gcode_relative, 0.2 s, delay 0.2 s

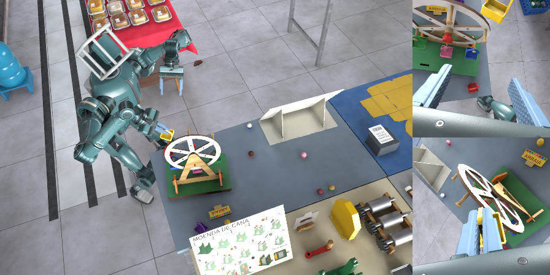R 514 -240 463, 53 34 -78, 9 -93 -35, 6. L 440 -52 495, 15 -58 -80, -88 -45 16, 76. Base. Camera 1179 -966 1631, -33 51 -79, 90 43 -9

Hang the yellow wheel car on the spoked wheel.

T1 G91 G1 X-14.0 Y45.0 Z8.8 A2.1 B0.0 C4.8 S2.9
